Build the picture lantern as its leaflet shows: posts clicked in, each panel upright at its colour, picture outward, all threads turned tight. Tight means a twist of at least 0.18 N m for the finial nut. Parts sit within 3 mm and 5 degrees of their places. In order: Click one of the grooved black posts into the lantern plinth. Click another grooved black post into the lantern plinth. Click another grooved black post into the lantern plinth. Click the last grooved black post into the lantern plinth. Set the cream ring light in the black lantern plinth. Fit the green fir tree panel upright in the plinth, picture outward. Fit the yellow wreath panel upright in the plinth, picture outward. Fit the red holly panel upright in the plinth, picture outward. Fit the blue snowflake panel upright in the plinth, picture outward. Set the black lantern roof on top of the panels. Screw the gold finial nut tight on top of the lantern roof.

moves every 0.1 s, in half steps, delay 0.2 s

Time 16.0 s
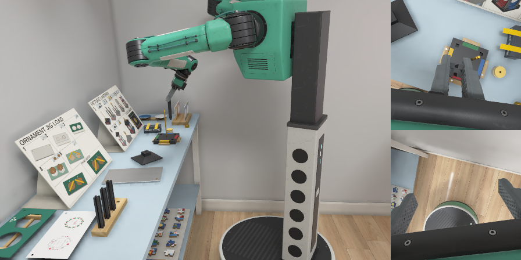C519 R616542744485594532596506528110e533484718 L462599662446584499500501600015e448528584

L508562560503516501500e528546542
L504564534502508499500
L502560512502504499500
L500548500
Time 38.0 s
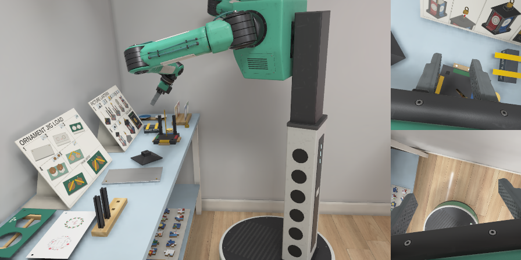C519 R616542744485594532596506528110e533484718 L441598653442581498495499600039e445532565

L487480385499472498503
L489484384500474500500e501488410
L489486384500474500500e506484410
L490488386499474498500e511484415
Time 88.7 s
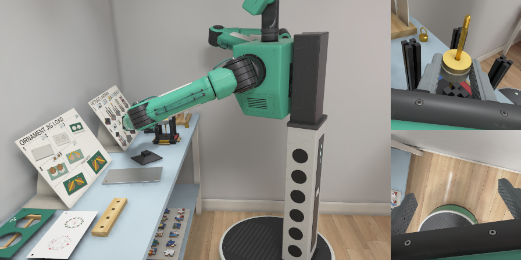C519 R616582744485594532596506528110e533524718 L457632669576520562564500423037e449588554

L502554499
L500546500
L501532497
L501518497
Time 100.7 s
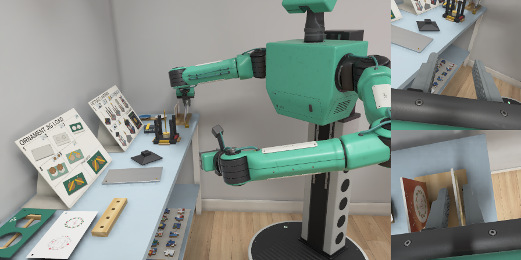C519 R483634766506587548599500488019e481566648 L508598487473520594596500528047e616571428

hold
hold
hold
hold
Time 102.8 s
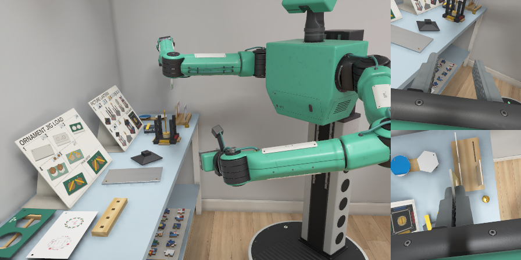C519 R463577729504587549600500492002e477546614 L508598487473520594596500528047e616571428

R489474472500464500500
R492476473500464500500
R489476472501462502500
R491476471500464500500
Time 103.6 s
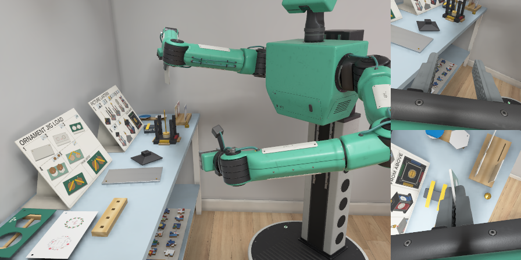C519 R457566715478587543589500546002e481531601 L508598487473520594596500528047e616571428

R491480469500462500500
R491480469501464502500
R492480469500464500500
R492480467500464500500
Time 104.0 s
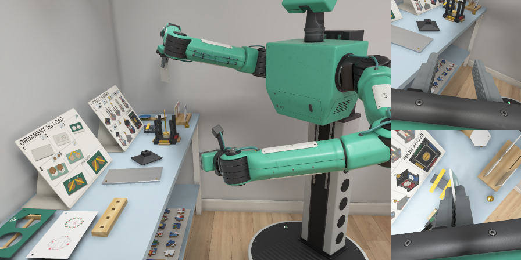C519 R454562708465587534570500572002e484522597 L508598487473520594596500528047e616571428

R492482467498464501500
R491484465498462501500
R491484465500462500500
R491486465500464500500
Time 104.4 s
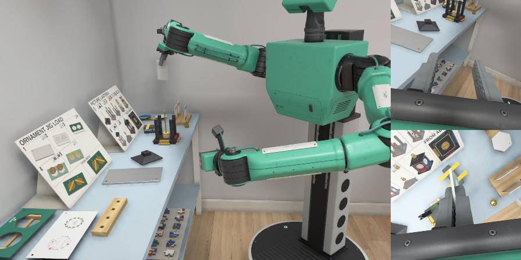C519 R451558700457587522546500589002e487515596 L508598487473520594596500528047e616571428

R493488463500464500500
R493490464500464500500
R493492464500464500500
R493496463500464500500
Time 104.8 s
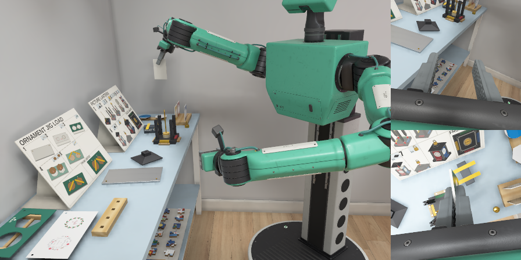C519 R449556692452587510520500598002e489510595 L508598487473520594596500528047e616571428

R493498463500462500500
R493504464498462501500
R493508464498464501500
R494512466501464502500
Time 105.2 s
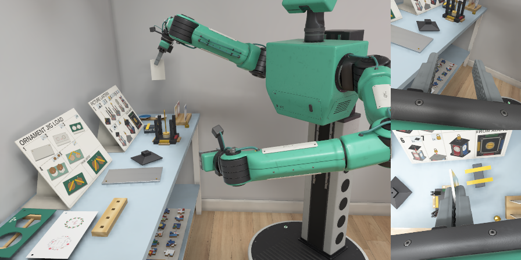C519 R447556684452587498495500600002e491508595 L508598487473520594596500528047e616571428

R496518468501462502500
R497522471500464500500
R499524475500464500500
R500526479500464500500
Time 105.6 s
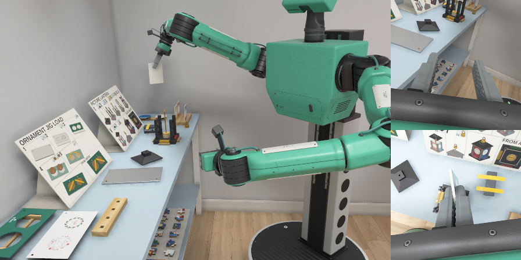C519 R445560676454587482463500593002e491506596 L508598487473520594596500528047e616571428

R500528481500464500500
R501530483500462500500
R502530485500464500500
R503532489500464500500
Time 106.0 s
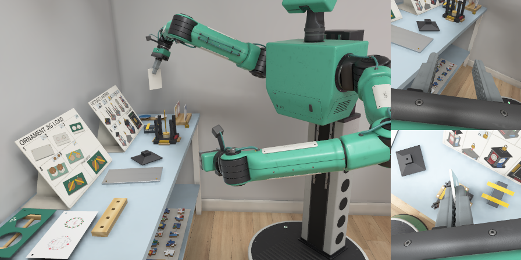C519 R444566672460587472442500581002e490507598 L508598487473520594596500528047e616571428

R505532488500462500500
R505532490500464500500e497496524
R506532492500464500500e500488527
R506530494500464500500
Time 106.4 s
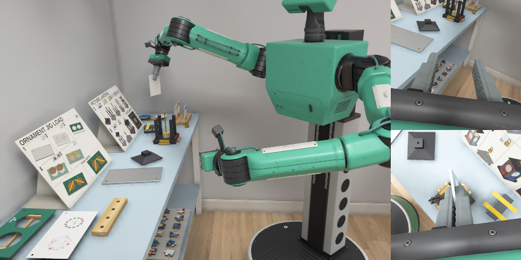C519 R445574669470587461421500561002e488510602 L508598487473520594596500528047e616571428

R505532494500464500500
R505534494500464500500e489516518
R507534496500464500500e498496526
R508544498500466500500e495502525
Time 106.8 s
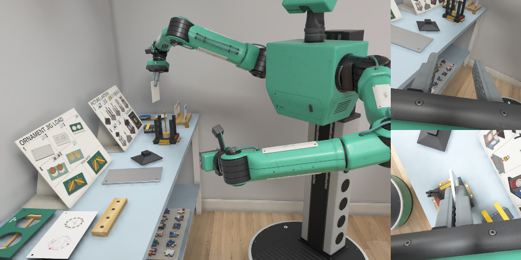C519 R445582667482587454407500537002e487510608 L508598487473520594596500528047e616571428

R506552500502472499500e488522516
R504554499502484499500e485532507
R502546499
R502530499
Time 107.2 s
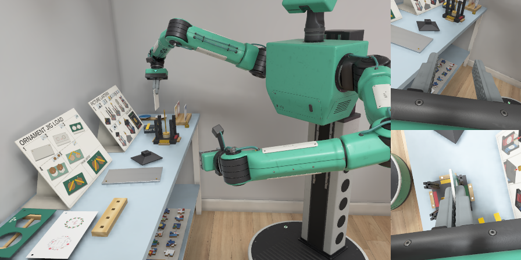C519 R446592667493587451401500514002e485512613 L508598487473520594596500528047e616571428

R504516499
R504506501
hold
hold
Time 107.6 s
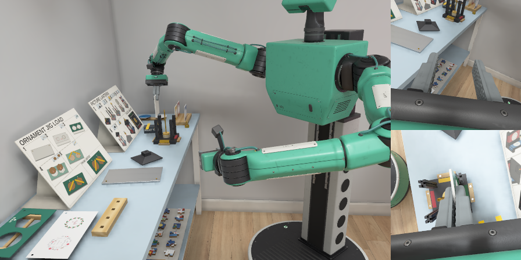C519 R446599667494587451401500513002e483516614 L508598487473520594596500528047e616571428

R501504497500498500500
R499510496
R499512498498498501500
R502508499
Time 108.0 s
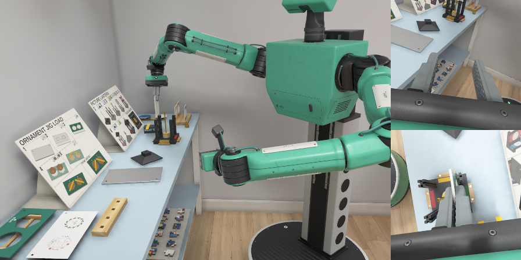C519 R446601667494587451401500512002e483517614 L508598487473520594596500528047e616571428

R503506501
R502504499
R504506499
R504510499
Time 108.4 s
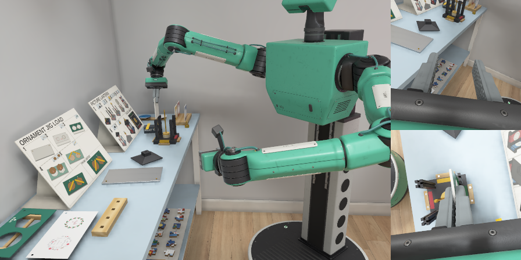C519 R445603667494587451401500512002e482518615 L508598487473520594596500528047e616571428

R502508499
R503504501
hold
hold
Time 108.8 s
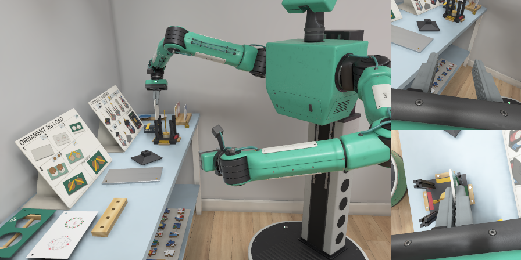C519 R445605667494587451401500512002e482519615 L508598487473520594596500528047e616571428

hold
R502518499
R502540499
R502556499
R502562499
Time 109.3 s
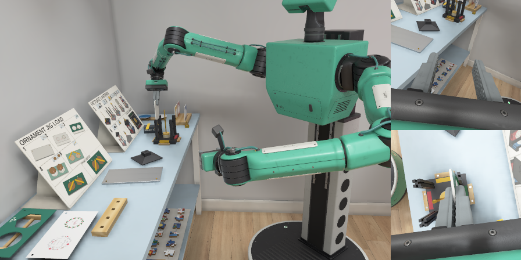C519 R446607667494587451401500512002e481520616 L508598487473520594596500528047e616571428

R502564499
R502558499
R502548499
R502538499
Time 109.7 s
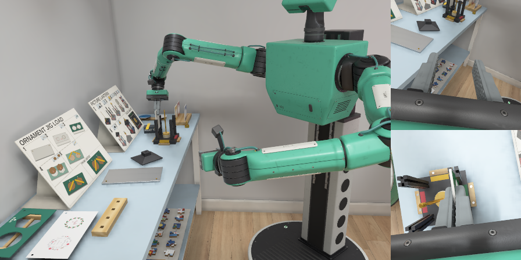C519 R445621666494587450401500512002e479528618 L508598487473520594596500528047e616571428

R502526499
R502514499500500500516
hold
hold
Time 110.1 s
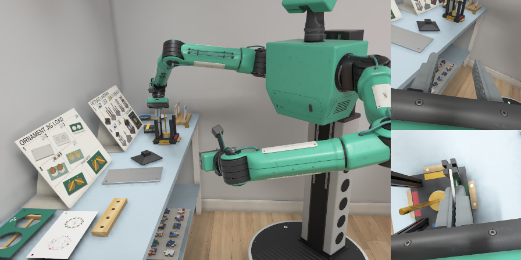C519 R445630666494587451401500512002e478534620 L508598487473520594596500528047e616571428

hold
hold
hold
R504474501
R503450501
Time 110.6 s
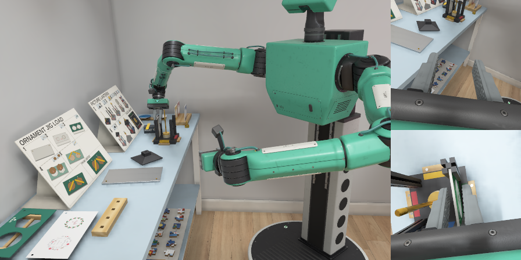C519 R445631666494587451401500512018e478534620 L508598487473520594596500528047e616571428

R499438503
R494436508500500500503
R482430529
R472430553500500500503
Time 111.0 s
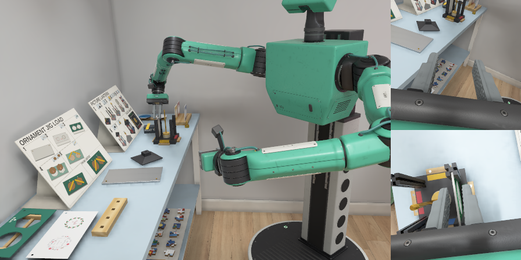C519 R445622667494587451401500512018e479529618 L508598487473520594596500528047e616571428

R479436575
R492446590500500500505
R506456599
R516466600501500502505
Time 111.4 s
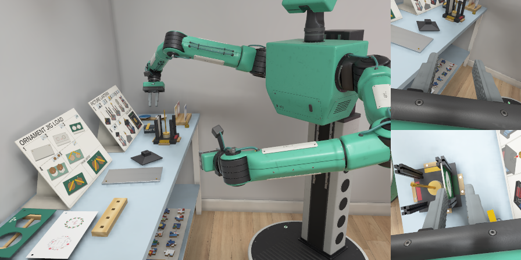C519 R440608678494587451401500512024e480524627 L508598487473520594596500528047e616571428

R525474601
R531480601502500499504
R538486601e524508591
R542492600e536496596
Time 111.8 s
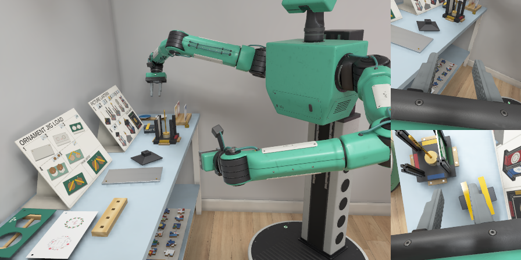C519 R443600703494587451401500512038e483526651 L508598487473520594596500528047e616571428

R547500598e537506593
R552512593
R557530583
R559546574501500502503
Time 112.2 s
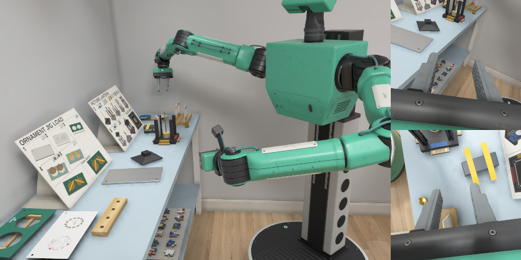C519 R451599723495587451401501512038e489526667 L508598487473520594596500528047e616571428

R550558554
R537564532
R521558514
R510548505
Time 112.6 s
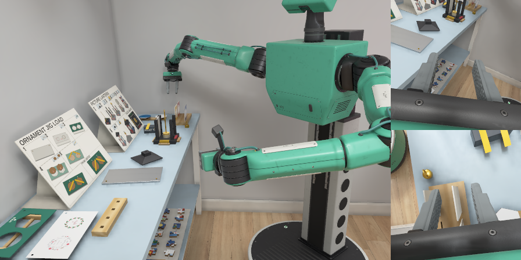C519 R463609739494587451401500512041e496534681 L508598487473520594596500528047e616571428

R502532499
R502518499
R502506499
hold
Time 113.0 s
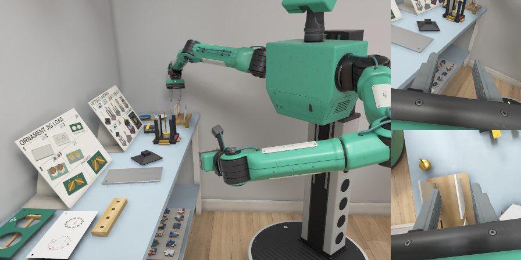C519 R465621741494587452401500512041e498540686 L508598487473520594596500528047e615571428

hold
R499518498500500500479
R497540497500500500478
R499550498
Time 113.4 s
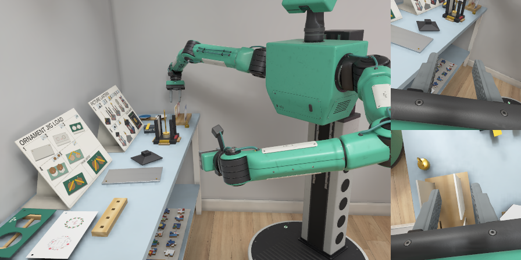C519 R465622741494587452401500512039e499541686 L508598487473520594596500528047e615571428

R500546500
R502532499
R504516499
R504506499
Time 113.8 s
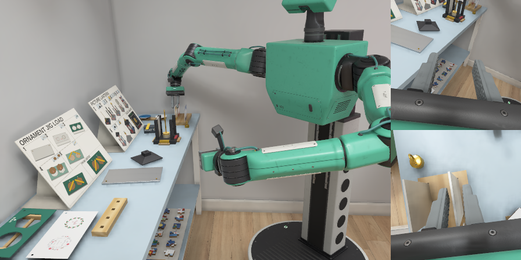C519 R464632741494587451401500512019e500545689 L508598487473520594596500528047e615571428

hold
hold
R502496499500500500481
hold
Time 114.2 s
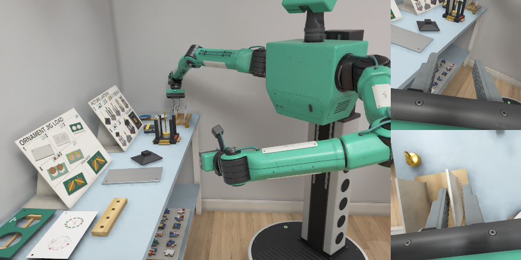C519 R464634741494587452401500512019e501546690 L508598487473520594596500528047e616571428

hold
hold
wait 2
R504474499
R503446497
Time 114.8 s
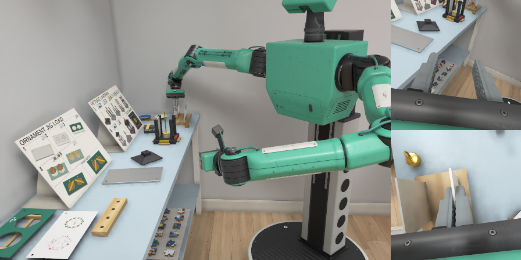C519 R464634741494587452401500512002e501547690 L508598487473520594596500528047e615571428

R500422487500508500500
R499410477500518500500
R496410468500528500500
R496420461500534500500
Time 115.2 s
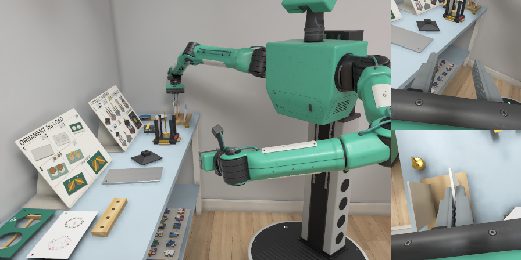C519 R464622739492587452401500517002e496536682 L508598487473520594596500528047e616571428

R494428454500536500500
R494430447498536501500e474446424
R492436442498536501500
R493442437499536498500
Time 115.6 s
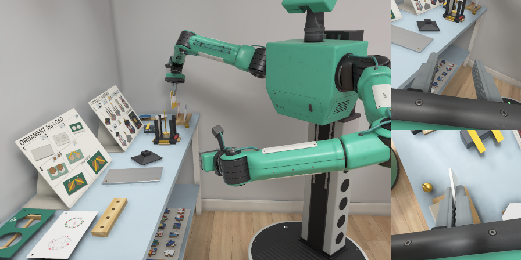C519 R462605730479588456409499541002e490522666 L508598487473520594596500528047e615571428

R493446435499536498500
R493450431498536501500
R493454429499536503500
R492458427500536500500
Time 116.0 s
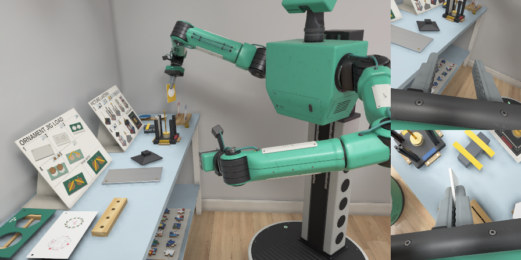C519 R460594718470588462422500563002e488513652 L508598487473520594596500528047e615571428

R492462427500536500500
R491466425498536501500
R493470423498536501500
R493474423500536500500
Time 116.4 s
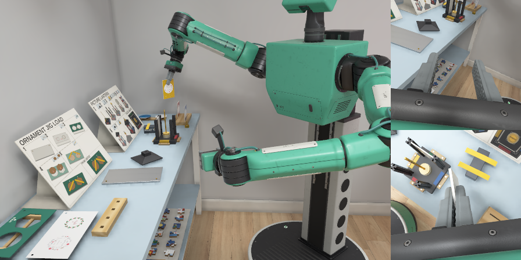C519 R458585702460587473443500582002e488504630 L508598487473520594596500528047e615571428

R492480421500536500500
R493488418500536500500
R493498418498536501500
R493510423498536501500
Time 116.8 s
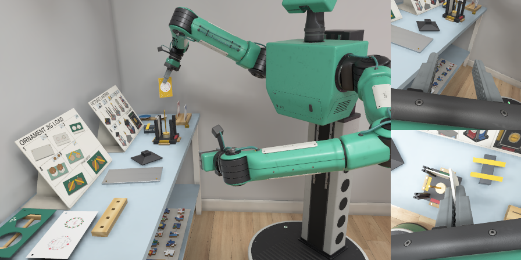C519 R455580682453587486472500596002e493501599 L508598487473520594596500528047e615571428

R492524427500536500500
R494540433500534500500
R496556447500528500500
R497564463500518500500e509544453
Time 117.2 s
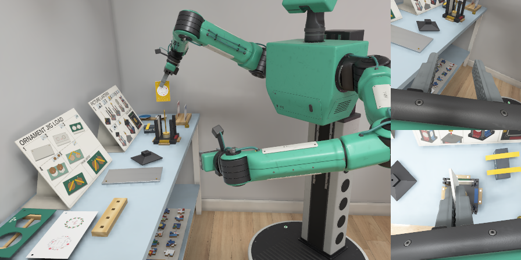C519 R453583667451587498496500600002e498505582 L508598487473520594596500528047e616571428

R498560482498508501500e497534478
R501548497e488530495
R503534503500500500500e489524499
R503518501e495514497
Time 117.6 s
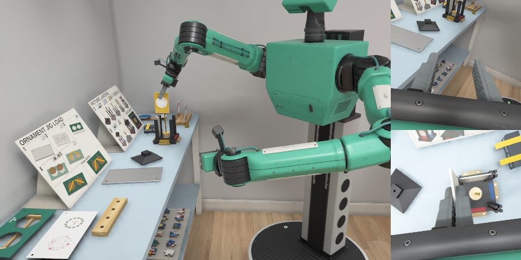C519 R452597658451587506512500599002e499516571 L508598487473520594596500528047e616571428

hold
R503500501
hold
hold
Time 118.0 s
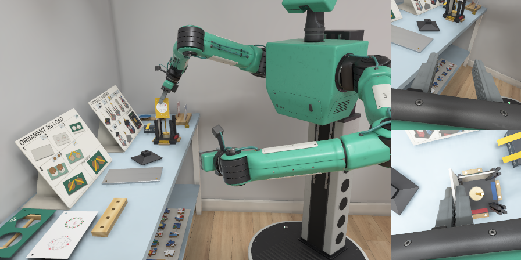C519 R453601658451587506512500599002e498518571 L508598487473520594596500528047e616571428

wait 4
R501500502
hold
hold
hold
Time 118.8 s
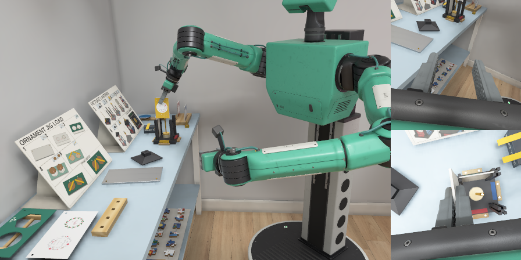C519 R452601658451587506511500599002e498518571 L508598487473520594596500528047e616571428

R504502501
R504508501499502498500
R503508501
R501506502
R503508501
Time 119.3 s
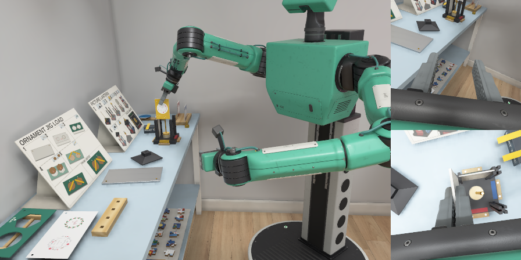C519 R453603658452588506512500599002e498519571 L508598487473520594596500528047e616571428

R503510501
R502508499
R502506499
hold
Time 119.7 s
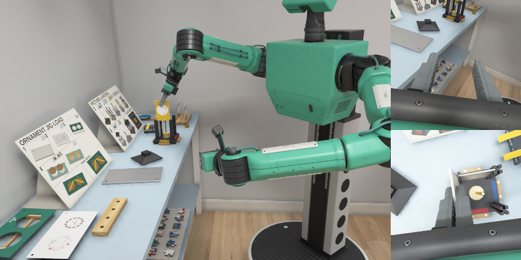C519 R453605658452588506512500599002e497520571 L508598487473520594596500528047e616571428

hold
hold
R501518502
R501540502
R501558502e486538502
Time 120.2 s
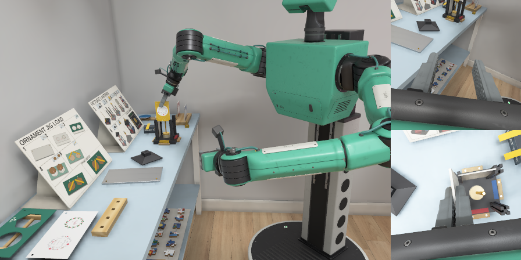C519 R453606658452588506512500599002e497521571 L508598487473520594596500528047e616571428

R503564501e484542509
R503564501e486546502
R503560501e488548502
R503552501e490542503
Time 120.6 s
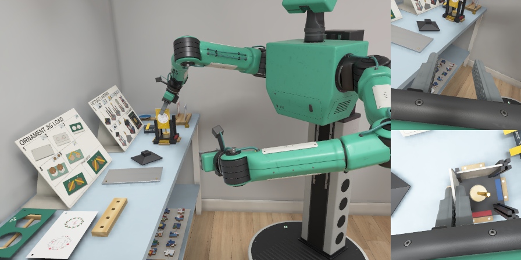C519 R453617658452588506512500599002e494529573 L508598487473520594596500528047e616571428

R503540501e494532500
R503526501e496524501
R502514499500500500516e499512498
hold
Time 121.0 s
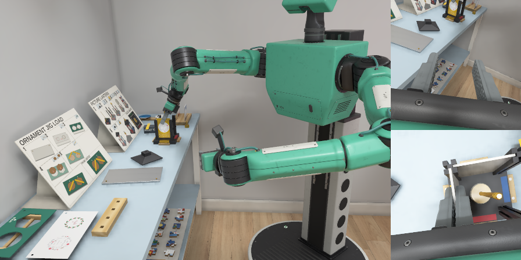C519 R453630658452588506512500599002e491539574 L508598487473520594596500528047e616571428

R503500501
hold
hold
hold
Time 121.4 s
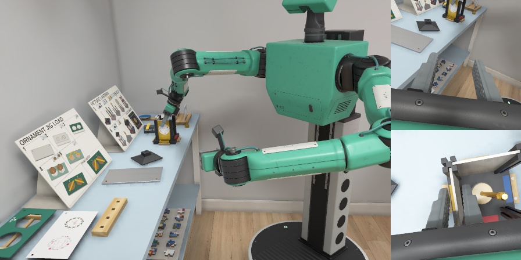C519 R453631658452588506512500599018e491539574 L508598487473520594596500528047e616571428

R502474499
R502450499
R499440498e514454490
R493436498500502500500e516450491
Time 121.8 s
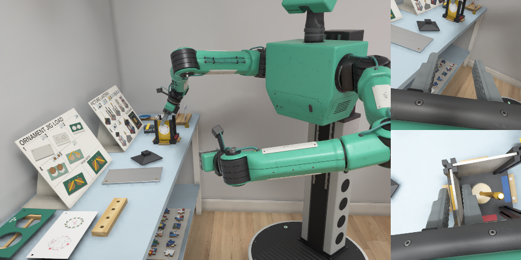C519 R453628658452588506512500599018e491538573 L508598487473520594596500528047e616571428

R479428498500510500500e521448487
R464422505501518502505e522446491
R462422533501526502500
R468428564501534502510
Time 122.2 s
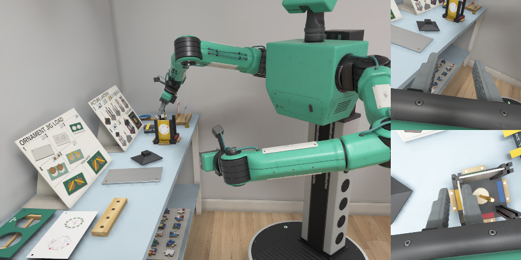C519 R448611658452587510520500598018e496523571 L508598487473520594596500528047e616571428

R477440587501538502500
R486450596501538502505
R493458600501536502500e475490554
R498464603501536502504
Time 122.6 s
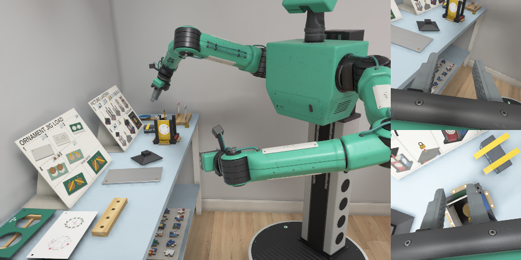C519 R442599672455587521542500591031e495518577 L508598487473520594596500528047e616571428

R505468605501538502500
R510476606501538502504
R514482607503536501500
R521488607503536501500
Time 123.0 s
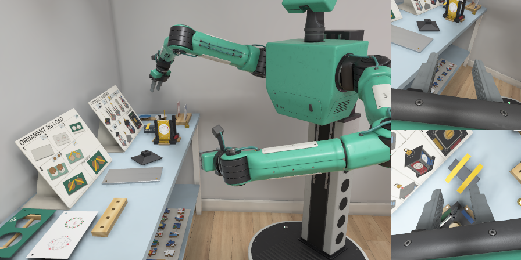C519 R442591695462587533566500575039e489517590 L508598487473520594596500528047e616571428

R527492607503538501500
R530498604503538501500
R534506603503536501500
R538510601503536501500
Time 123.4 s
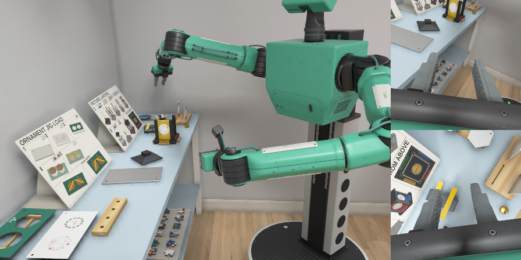C519 R447589719473586544585500553040e482522605 L508598487473520594596500528047e616571428

R541516598503536501500
R542522596503538501500
R544530593503538501500
R544536589503536501500
